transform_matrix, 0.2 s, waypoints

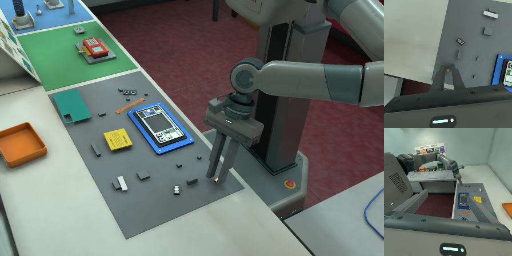R 468 -99 341, -21 91 -37, 96 11 -27, 128. L 498 451 23, 31 11 -95, 34 -94 0, 21. Base. Camera 934 1023 754, -41 -66 -63, -86 50 4
right matrix: 0.204 0.956 -0.210 0.468 0.409 0.112 0.906 -0.099 0.890 -0.270 -0.368 0.341; gripper: 0.128
left matrix: 0.888 0.343 0.306 0.498 0.326 -0.939 0.109 0.451 0.325 0.003 -0.946 0.023; gripper: 0.021
base: 0.000 0.000 0.000

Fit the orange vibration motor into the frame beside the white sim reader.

right matrix: 0.203 0.957 -0.210 0.468 0.408 0.112 0.906 -0.099 0.890 -0.269 -0.367 0.342
left matrix: 0.884 0.352 0.307 0.498 0.333 -0.936 0.113 0.451 0.327 0.003 -0.945 0.017
base: 0.000 0.000 0.001
